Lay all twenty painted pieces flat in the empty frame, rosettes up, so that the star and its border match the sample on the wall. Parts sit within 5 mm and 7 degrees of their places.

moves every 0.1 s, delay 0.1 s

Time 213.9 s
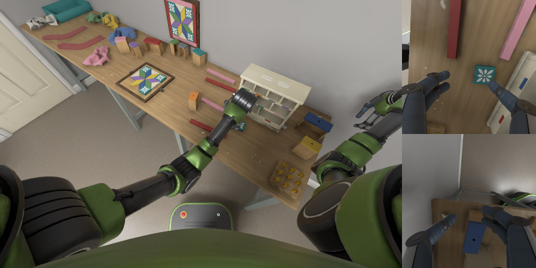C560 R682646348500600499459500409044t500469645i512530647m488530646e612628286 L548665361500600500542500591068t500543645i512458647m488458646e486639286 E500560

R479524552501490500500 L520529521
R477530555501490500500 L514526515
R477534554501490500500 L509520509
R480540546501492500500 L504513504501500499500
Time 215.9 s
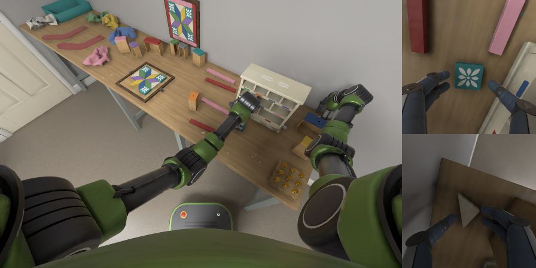C560 R670679381500600500477500403044t500469645i512530647m488530646e607621299 L557678370500600500542500591068t500543645i512458647m488458646e490633291 E500560

hold
hold
R498503499500500499500 L499504498
R498508499499500499500 L499510498500501499500
R498513499 L499514498
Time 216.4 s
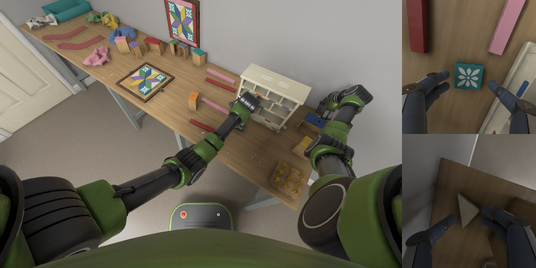C560 R669680381500600500477500403044t500469645i512530647m488530646e607622299 L557679370500600500542500591068t500543645i512458647m488458646e490633291 E500560

R499514499 L500515498
R499512499 L500512499
R499508499 L500509499
L499504499
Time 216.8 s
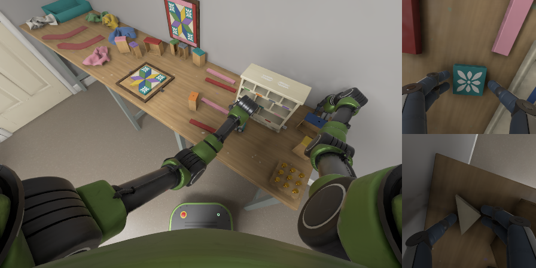C560 R669684381500600499477499403044t500469645i512530647m488530646e607621299 L558684369501600500543500590068t500543645i512458647m488458646e490634290 E500560

R498501499
R498499499
hold
hold
Rt500504500i500496500m500496500 Lt500496500i500504500m500504500
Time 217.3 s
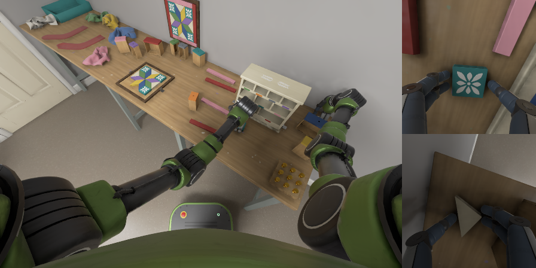C560 R669685381501600499477500403044t500469645i512530647m488530646e607621300 L558685369501600500543500590068t500543645i512458647m488458646e490634290 E500560

Rt500505500i500495500 Lt500495500i500505500m500505500
Rt500505500i500495500m500496500 Lt500495500i500505500
Rt500505500i500495500m500496500 Lt500495500i500505500m500505500
Rt500505500i500495500m500496500 Lt500495500i500505500m500505500
Rt500505500i500495500m500496500 Lt500495500i500505500m500505500
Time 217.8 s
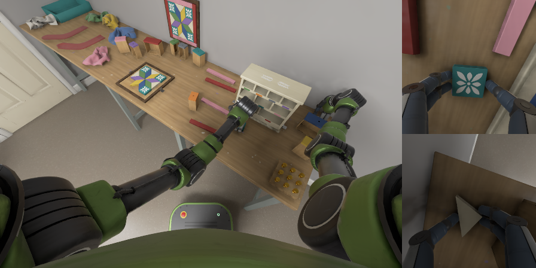C560 R669685381501600499477500403034t500474645i512525647m488525646e607621300 L558685369501600500543500590059t500538645i512463647m488462646e490634290 E500560

Rt500500499i500498500m500496500 Lt500499500i500501500m500501500
Rt500503499i500498499m500499500 Lt500495500i500503500m500503500
Rt500507498i500495498m500496499 Lt500491498i500506499m500506499
Rt500511497i500493498m500494498 Lt500489498i500508499m500507499
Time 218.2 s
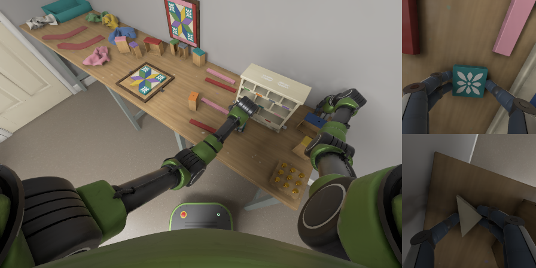C560 R669685381501600499477500403031t500475645i512523647m488523647e607621300 L558685369501600500543500590056t500537645i512464647m488464647e490634290 E500560

Li500509499m500509499
Ri500492498m500493498
hold
hold
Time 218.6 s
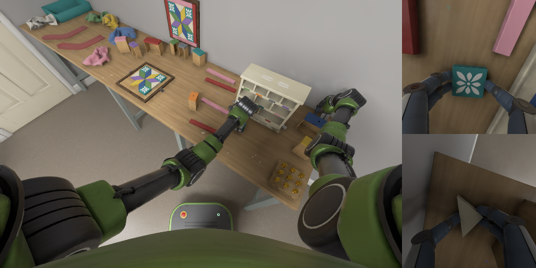C560 R669685381501600499477500403028t500478645i512522646m488523646e607621300 L558685369501600500543500590054t500536645i512464647m488464647e490634290 E500560

R499497499 L499498499
R499495499 L499496499
R499492499 L499493499
R499489498 L499490499
R498486498 L499486499
R498481498 L499482499
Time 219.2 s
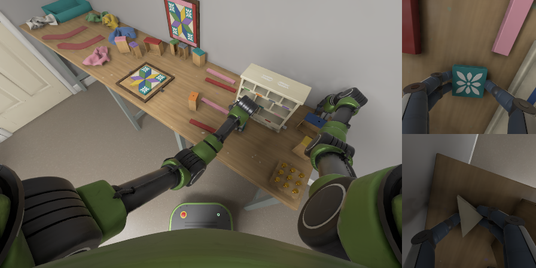C560 R669684381501600499478500403028t500478645i512522646m488523646e607621300 L558683369501600500543500590054t500536645i512464647m488464647e490634290 E500560

R498476499 L497478498
R499468499 L487479496499497500500
R498460499 L473481493499493499500
R498447499 L456486491498488498500
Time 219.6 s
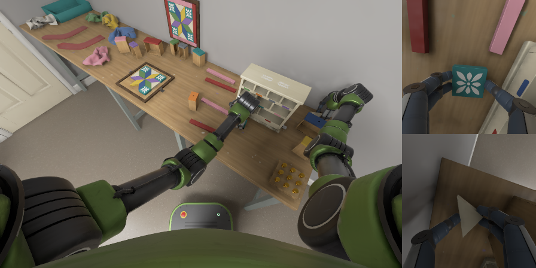C560 R669677381501600500477500403028t500478645i512522646m488523646e606622299 L557677369501600500542500591054t500536645i512464647m488464647e490634290 E500560

R496436499500499500500 L442489489498483498500
R492426499501498500500 L430490490497479498500
R488421499501496500500 L423491492497476498500
R479421499502493500500 L419492497496473498500
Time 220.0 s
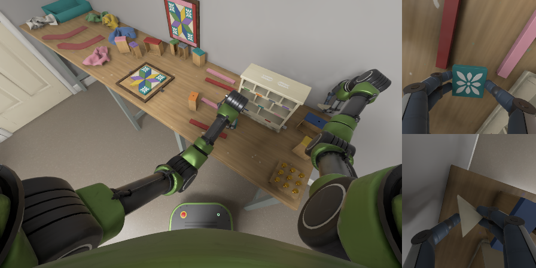C560 R668658381501600500478500402028t500478645i512522646m488523646e607620300 L540673366503600498527501596054t500536645i512464647m488464647e480641286 E500560

R469423500502489499500 L418492502496471498500
R455431500503484499500 L418492509495469498500
R444440500504480499500 L419492515494468499500
R433452500505475499500 L421492522494467499500
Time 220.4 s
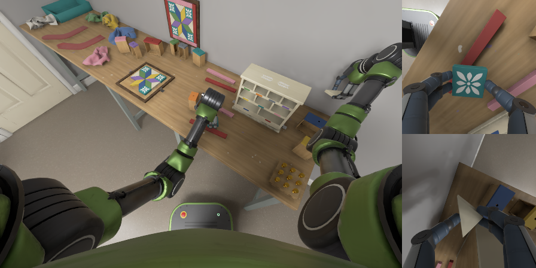C560 R660633382502600503489503401028t500478645i512522646m488523646e607617303 L514670367508600496496505600054t500536645i512464647m488464647e469647283 E500560

R426462500506472498500 L423492528494467499500
R421471500506470497500 L426492534494467499500
R419478500506469496500 L429492540493468500500
R417483501506468496500 L433491546493469500500
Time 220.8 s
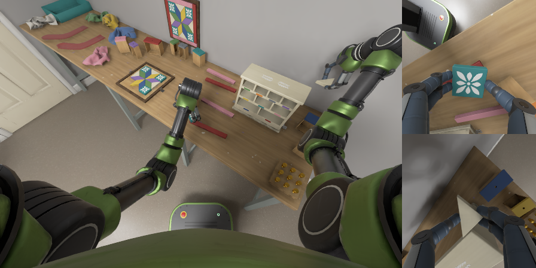C560 R641620382503600509514509401028t500478645i512522646m488523646e601621305 L492668374511599492464511592054t500536645i512464647m488464647e462646289 E500560

R417487501506467495500 L438492550493471500500
R416490501506466494500 L446493549494474500500
R416493501506466494500 L455493544495479500500
R415495500507466493500 L467494534497484501500
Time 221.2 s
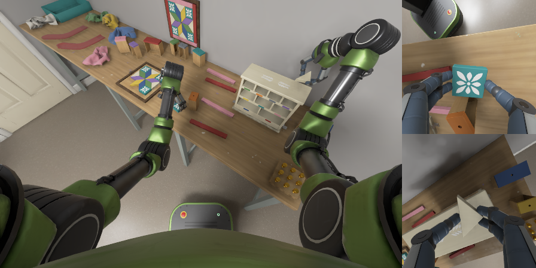C560 R615614383504598517548513413028t500478645i512522646m488523646e591626307 L471666389515598489434519573054t500536645i512464647m488464647e457636305 E500560

R416497500509467493500 L478495523498490501500
R416498499511468492500 L488497512
R416500500512469492500 L495498505500498500500
R416502500512469492500
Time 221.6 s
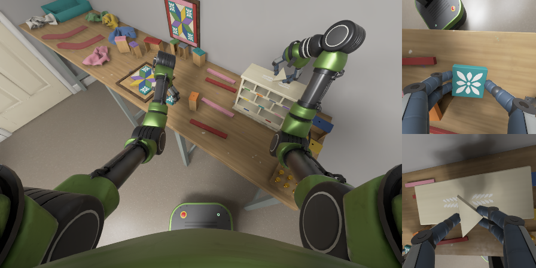C560 R584613383504596529581514443028t500478645i512522646m488523646e579630307 L460665401517598487422522559054t500536645i512464647m488464647e455627314 E500560

R416504500512469492500
R417506500512470491500
R417508500512471489500
R418511500512472488500m500492498
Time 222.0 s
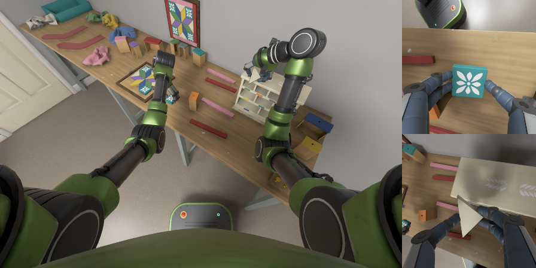C560 R560614384502591541595511472028t500478645i512522646m488523646e566635306 L460665401517598487422522559054t500536645i512464647m488464647e455626314 E500560

R419515500511472486500
R421522500509473485500
R425531500507474483500
R435544500503476483500
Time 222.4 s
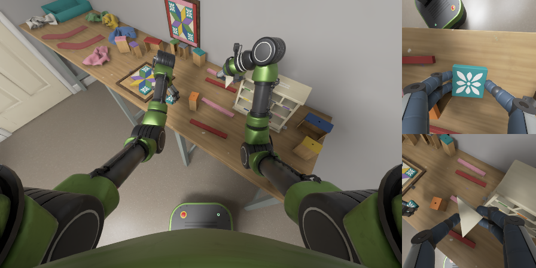C560 R530619385499584554600495508028t500478645i512522646m488523646e552638303 L460665401517598487422522559054t500536645i512464647m488464647e455627314 E500560

R449556499499479482500
R467561499495484485500
R482558499492489488500
R493546499492493492500
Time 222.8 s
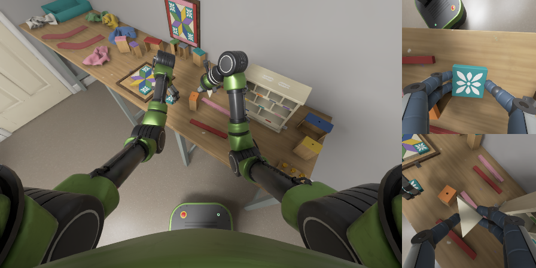C560 R512635386503584555592476532028t500478645i512522646m488523646e543640298 L460665401517598487422522559054t500536645i512464647m488464647e455627314 E500560

R498533499494496494500
R500518499
hold
hold
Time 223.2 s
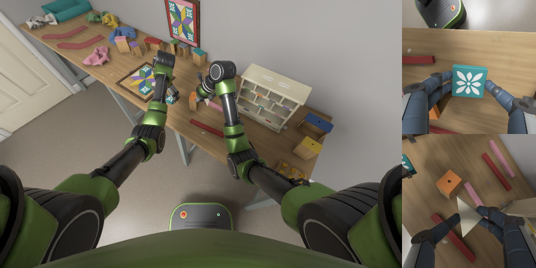C560 R510648386506587549587472540028t500478645i512522646m488523646e542641296 L460665401517598487422522559054t500536645i512464647m488464647e455627314 E500560

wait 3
R501499499
R502499499 L501499499
hold
hold
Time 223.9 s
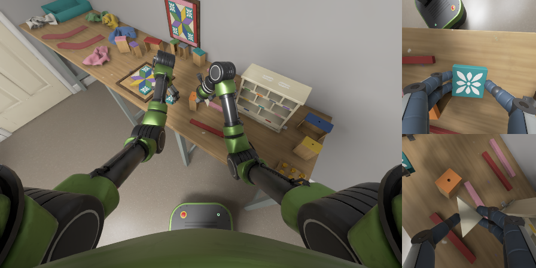C560 R510649386507587548587471540028t500478645i512522646m488523646e542641296 L460665401517598487422522559054t500536645i512464647m488464647e455627314 E500560

R501500499 L501499499
hold
hold
B501502500
R500499499 B505507500
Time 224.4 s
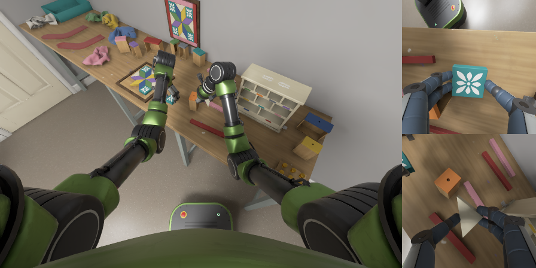C560 R510649386507587548587471540028t500478645i512522646m488523646e542642296 L461665402517598487422522559054t500536645i512464647m488464647e455626314 E500560

B512515500
B518524500
B524532500
B529540501
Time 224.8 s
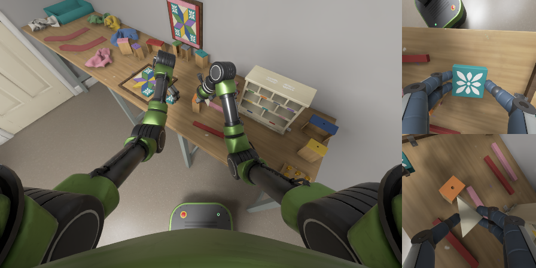C560 R509649387506587548587472540028t500478645i512522646m488523646e542642296 L460664402517598487422521559054t500536645i512464647m488464647e455626314 E500560

B533545501
B536550500
B539553500
B541556500
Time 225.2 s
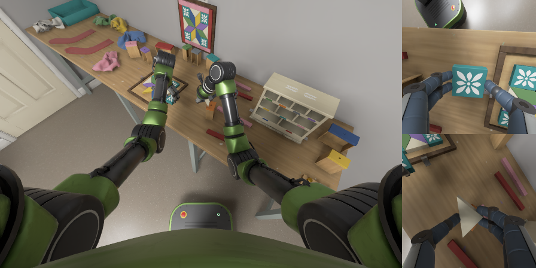C560 R510649386507587548587471540028t500478645i512522646m488523646e545641294 L461665402517598487422522559054t500536645i512464647m488464647e458626313 E500560

B542557501
B542557501
B542556501
B540553500
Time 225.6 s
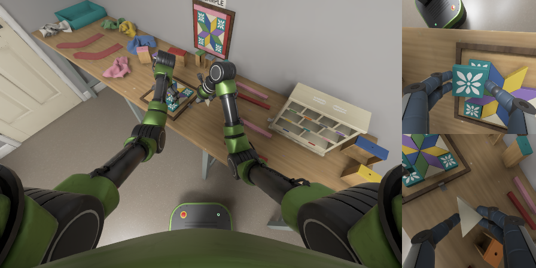C560 R510649386507587548587471540028t500478645i512522646m488523646e545641293 L461665401517598487422522559054t500536645i512464647m488464647e458626312 E500560

B536550500
Rt500508498m500491497 B532545500
B528538501
B524531501
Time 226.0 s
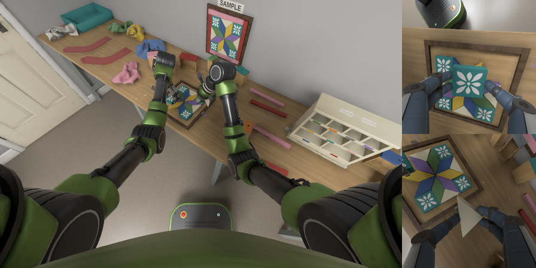C560 R510649385507587548587471540028t500477645i512522646m488522646e545642293 L461665401518598487422522559054t500536645i512464647m488464647e458627312 E500560

B518524500
B512516500
B505507500
hold
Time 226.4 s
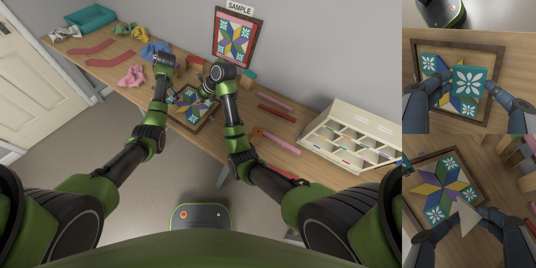C560 R511649385507587548587471540028t500477645i512522646m488522646e544642294 L461665401518598487422522559054t500536645i512464647m488464647e457627313 E500560

hold
L501502498501500501500 B500500500
L500509499
L499520499501500502500
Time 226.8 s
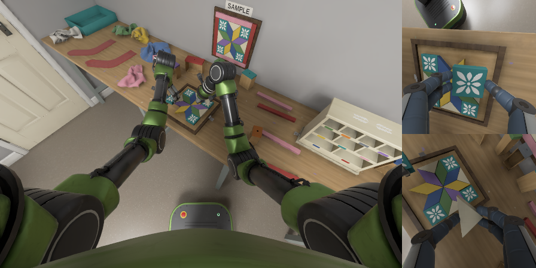C560 R510649386507587548587471540028t500477645i512522646m488522646e541642296 L460665402517598488422521559054t500536645i512464647m488464647e454627315 E500560

L500528498
L501527497
L501522496501500501500
L501513497
